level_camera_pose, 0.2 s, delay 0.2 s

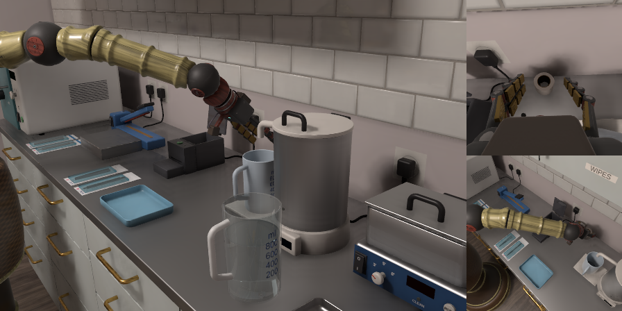R 76 400 1236, 57 70 43, 61 0 -80, 90. Camera 519, -1 34 94, 100 4 0
R519600559557570543561500420090

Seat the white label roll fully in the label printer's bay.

R520603560557571543561500420090
